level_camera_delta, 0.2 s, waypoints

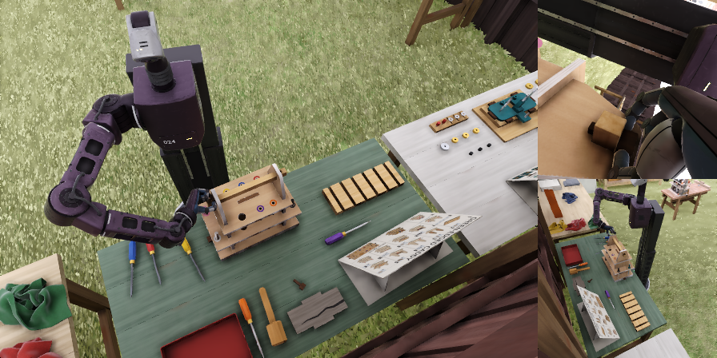R -163 980 487, 82 42 39, -43 -2 90, 11, tips 14 23 91, 20 55 92, 5 38 53, -8 37 47, -19 36 43. Base. Camera 1300, 1 87 50, 100 -1 0

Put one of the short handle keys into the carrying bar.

R500500500500500500508t499492500i501507500m500499502r500500501l500499501 B500500500
